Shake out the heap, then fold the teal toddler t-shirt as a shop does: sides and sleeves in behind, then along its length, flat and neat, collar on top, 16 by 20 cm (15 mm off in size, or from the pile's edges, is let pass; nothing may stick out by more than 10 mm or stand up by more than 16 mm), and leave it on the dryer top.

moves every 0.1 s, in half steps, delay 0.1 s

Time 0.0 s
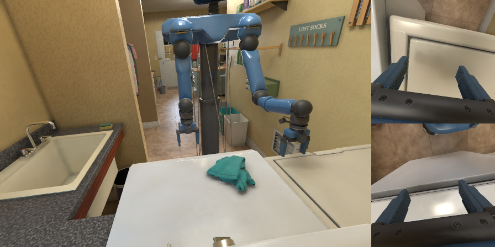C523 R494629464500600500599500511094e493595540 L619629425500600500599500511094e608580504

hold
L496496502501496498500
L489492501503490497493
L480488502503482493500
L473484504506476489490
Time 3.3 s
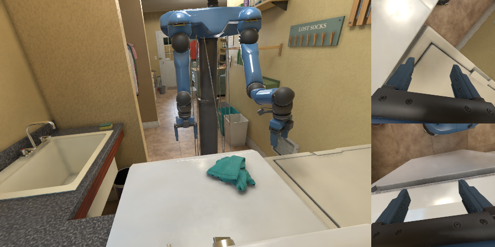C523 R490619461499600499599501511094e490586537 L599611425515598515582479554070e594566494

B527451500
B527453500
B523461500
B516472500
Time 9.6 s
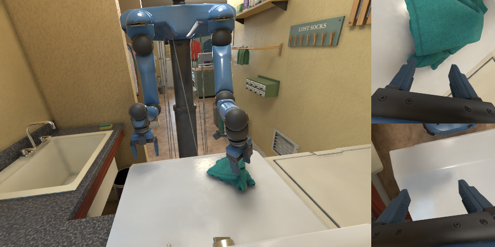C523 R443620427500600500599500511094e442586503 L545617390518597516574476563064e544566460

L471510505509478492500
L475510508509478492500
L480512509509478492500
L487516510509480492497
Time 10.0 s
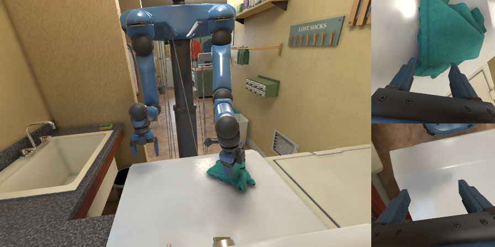C523 R443620427500600500599500511094e442586503 L539619391521594526561467572064e540562455

L494524511509486495497
L500534513509494495497
L504534511508498493497
L505528507507500495500
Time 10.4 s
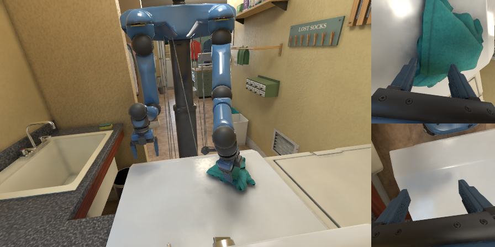C523 R443620427500600500599500511094e442586503 L538625394524591534552458575061e538558451

L503514503
hold
hold
hold
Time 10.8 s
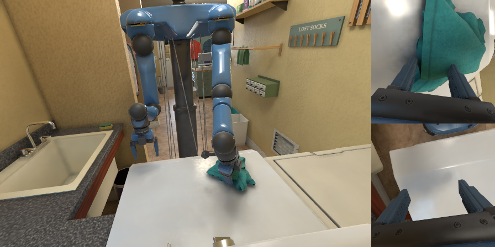C523 R443620427500600500599500511094e442586503 L539628394525590536551456574061e538555449

hold
L502500501500500500492
hold
L500500500
hold
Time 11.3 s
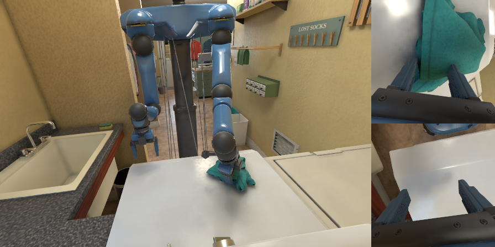C523 R443620427500600500599500511094e442586503 L539628394525590536551456574061e538556449

hold
hold
hold
hold
L500498500500500500490
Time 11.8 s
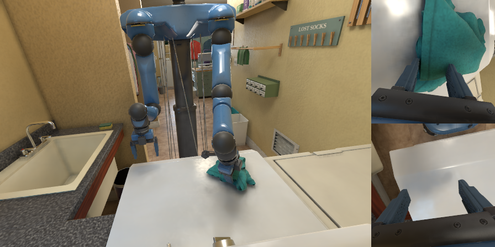C523 R443620427500600500599500511094e442586503 L539628394525590536551456574053e538555449

hold
hold
hold
L500500500500500500492
hold
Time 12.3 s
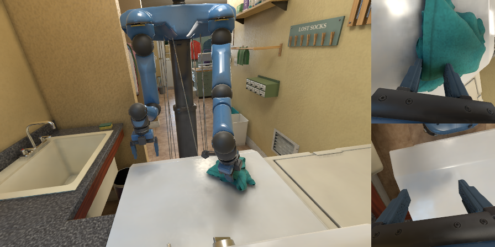C523 R443620427500600500599500511094e442586503 L539628394525590536551456574043e538555449

hold
hold
L499500502500500500492
hold
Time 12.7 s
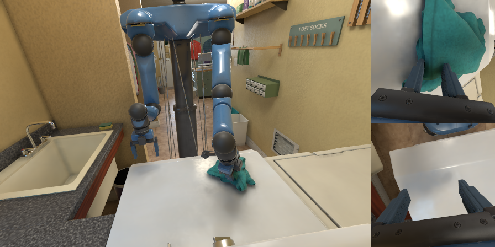C523 R443620427500600500599500511094e442586503 L539628394525590536551456574029e538555449

L502500501500500500497
hold
hold
hold
L499498502500500500494
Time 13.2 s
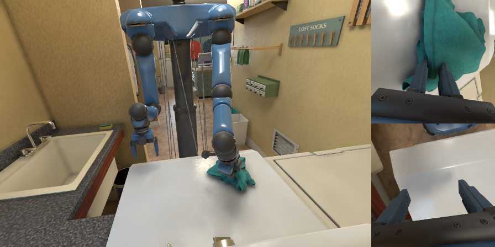C523 R443620427500600500599500511094e442586503 L539628394525590536551456574024e538555449

hold
L500500500500500500497
hold
hold
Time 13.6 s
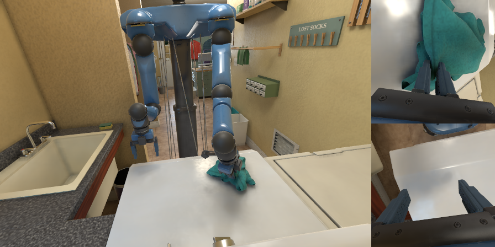C523 R443620427500600500599500511094e442586503 L539628394525590536551456574015e538555449

hold
L500498500500500500494
hold
hold
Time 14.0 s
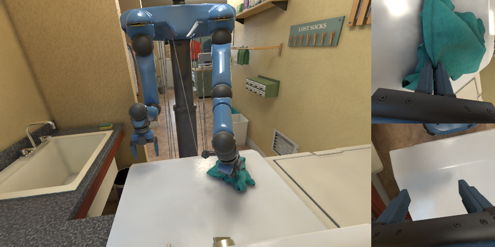C523 R443620427500600500599500511094e442586503 L539628394525590536551456574010e538555449

hold
L500500500500500500495
L500500500500500500495
hold
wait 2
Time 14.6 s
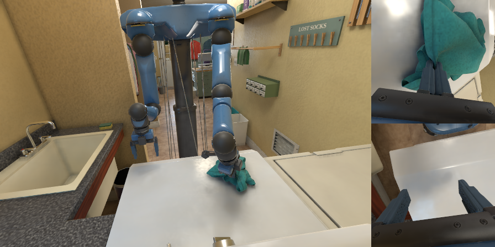C523 R443620427500600500599500511094e442586503 L539628394525590536551456574005e538555449

L499500502500500500490
hold
hold
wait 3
L501490498493500502500
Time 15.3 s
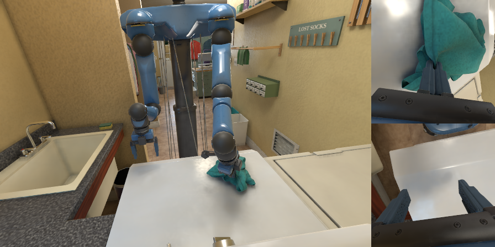C523 R443620427500600500599500511094e442586503 L539628394525590536551456574005e538555449

L503478500485500503500
L505468504479500504500
L503460505475502506500
L503458505474502507500
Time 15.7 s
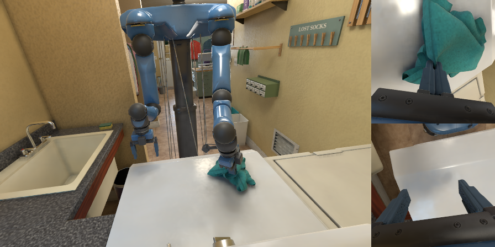C523 R443620427500600500599500511094e442586503 L539623394522594525553467578005e539563457

L503458503474500507500
L501458498472500506500
L500460497474500507500
L498460499475496508500
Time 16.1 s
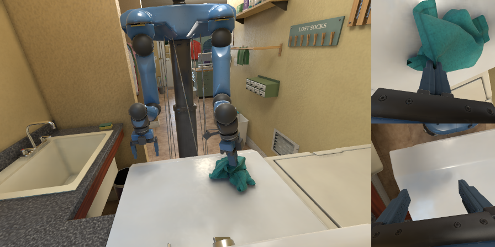C523 R443620427500600500599500511094e442586503 L540614394517598504555487583005e542572468

L498460499477490510500
L497462497478486511500
L495464496479486514500
L495464496479486514500
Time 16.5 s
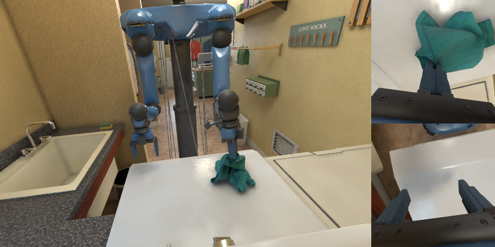C523 R443620427500600500599500511094e442586503 L539605394510599488548506587004e543575474

L495466496480484512500
L495464496478484511500
L494464498477486512500
L494464495477486512500
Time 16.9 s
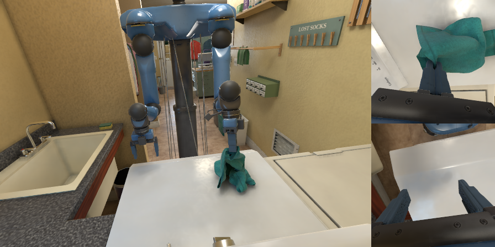C523 R443620427500600500599500511094e442586503 L538597393502596473537524590004e545578478

L495464496480486512500
L495462496480486512500
L494460495477486512500
L494458495477486512500
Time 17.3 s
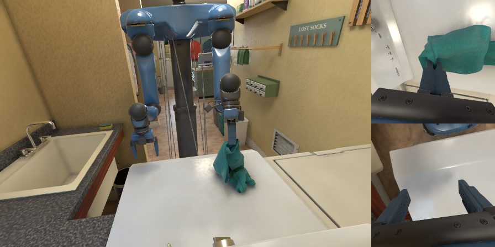C523 R443620427500600500599500511094e442586503 L537589392497591458524541588004e546579482

L495456496480486512500
L495454496480486512500
L494452495478486511500
L494448495479490507500
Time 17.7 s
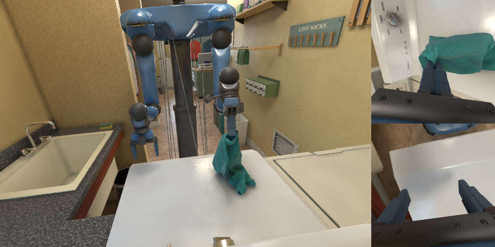C523 R443620427500600500599500511094e442586503 L536579391494583444510556582004e546581486

L497444495482492501500
L497442495483492499500
L494440495483492499500
L493436497482494501500
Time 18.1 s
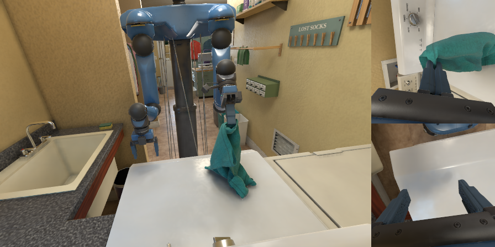C523 R443620427500600500599500511094e442586503 L535565390498573431504569573004e544580485

L494432498482494501500
L494430498482492501500
L493428497483492499500
L493426497483492499500
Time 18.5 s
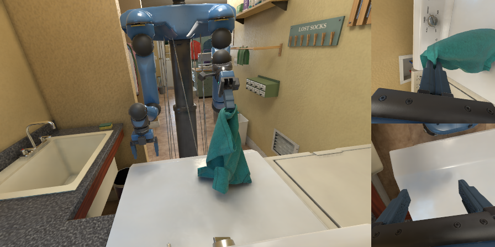C523 R443620427500600500599500511094e442586503 L533552390501564423501577564004e543579482

L491422495482492501500
L491420495482494501500
L491418495483494499500
L493416497483492499500
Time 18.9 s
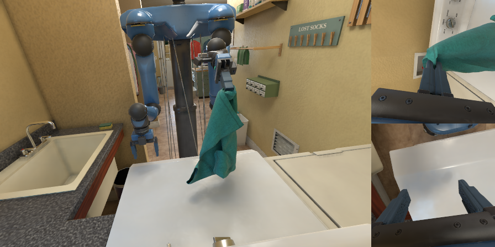C523 R443620427500600500599500511094e442586503 L531535389505554416498584554004e538575474

L491418498483492499500
L491436498484494500500
L494454498489496501500
L498476499
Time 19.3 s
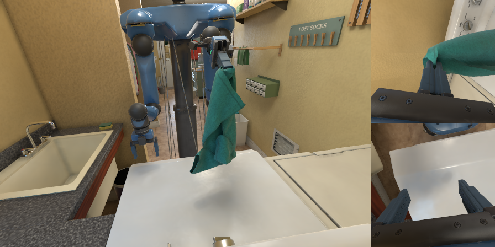C523 R443620427500600500599500511094e442586503 L529519388509544411495590543004e533569466

L500492500498500499500
L502500501498500499500
hold
hold
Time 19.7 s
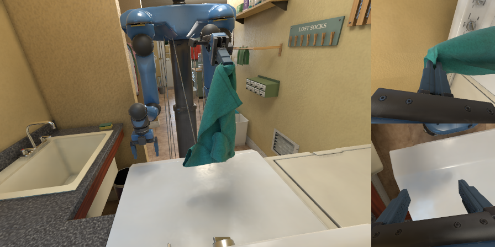C523 R443620427500600500599500511094e442586503 L530517388510542410495591542004e532568465

hold
hold
hold
hold
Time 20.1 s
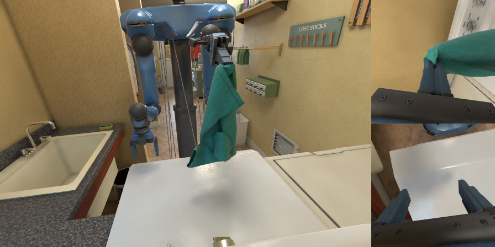C523 R443620427500600500599500511094e442586503 L530517388510542410495591542004e532568465

hold
hold
hold
hold
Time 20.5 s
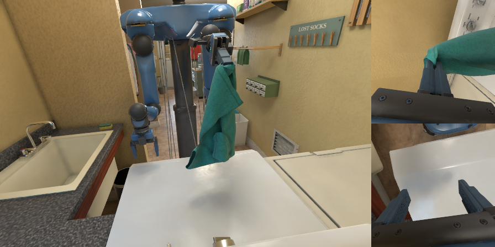C523 R443620427500600500599500511094e442586503 L530517388510542410495591542004e532568465

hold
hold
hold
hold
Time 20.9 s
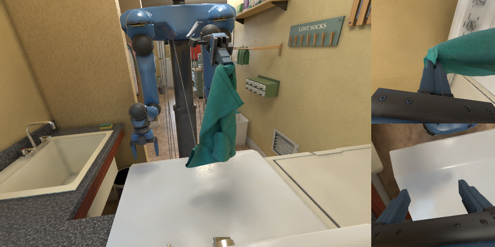C523 R443620427500600500599500511094e442586503 L530517388510542410495591542004e532568465

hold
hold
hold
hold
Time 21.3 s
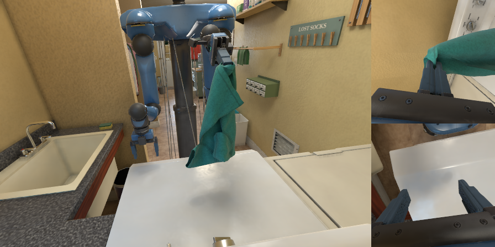C523 R443620427500600500599500511094e442586503 L530517388510542410495591542004e532568465

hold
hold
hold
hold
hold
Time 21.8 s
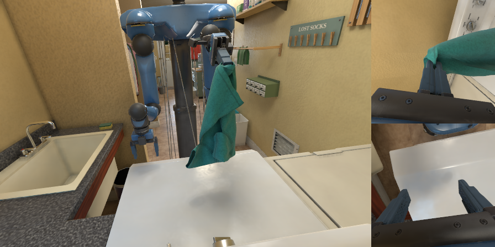C523 R443620427500600500599500511094e442586503 L530517388510542410495591542004e532568465

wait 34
R501494496494496498500
R502486491488490496496
R504478488482484493500
R507470485478480492493
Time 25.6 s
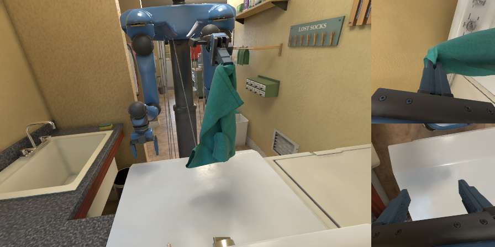C523 R443617425503600492598498518094e442586505 L530517388510542410495591542004e532568465

R508466483475480493500
R509464482473480492500
R511462480475478490500
R512460479476478491495
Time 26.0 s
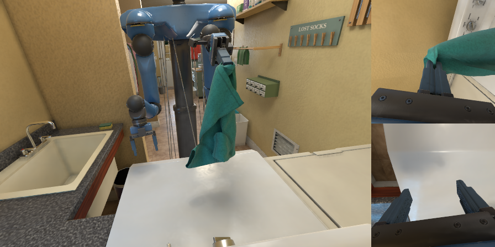C523 R445611421511597476595497532087e442586508 L530517388510542410495591542004e532568465

R513458480476480491500
R513458480476480491497
R515456478476478491500
R515452478478478490497
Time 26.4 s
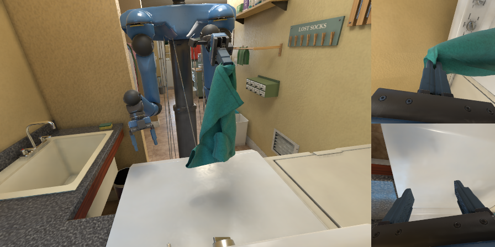C523 R448601417522590462588499547079e443586510 L530517388510542410495591542004e532568465

R518450481480476487500
R521448481484476485497
R522444479484476485500
R523442478484474485497
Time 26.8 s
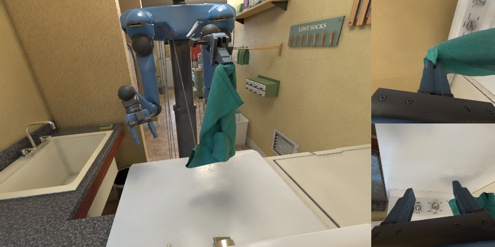C523 R452590412538581455578498563073e442586506 L530517388510542410495591542004e532568465

R525440479485474483500
R528436478487474484496
R528434478486474486500
R528436478486476486500
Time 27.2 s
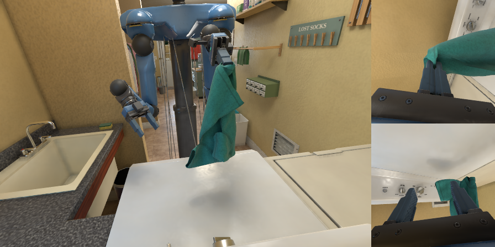C523 R457576407556570456564498577066e440585495 L530517388510542410495591542004e532568465

R524448483487480487500
R517462488492486491500
R509480495497494495500
R503494500
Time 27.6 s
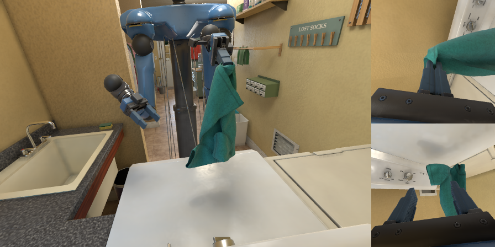C523 R462566404567562458553500585066e437584486 L530517388510542410495591542004e532568465

L499498502
hold
hold
hold
hold
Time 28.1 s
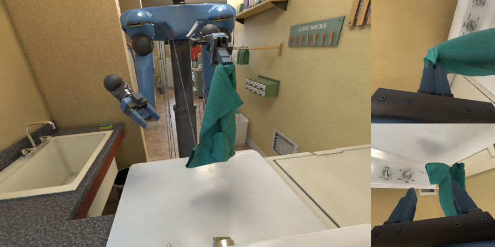C523 R462566404567562458553500585066e437584486 L529517388510542410495591542004e532568465

hold
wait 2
L502488501497500500500
L501438498486500499500
L501414498481500498500
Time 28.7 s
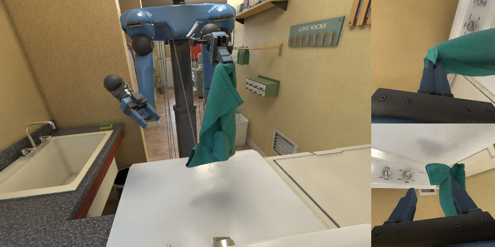C523 R462566404567562458553500585066e437584486 L530515388510541409495591540004e532568464

L499544502520500503500
L498666506553500507500
L500536503510500500500
L504364498460500496500
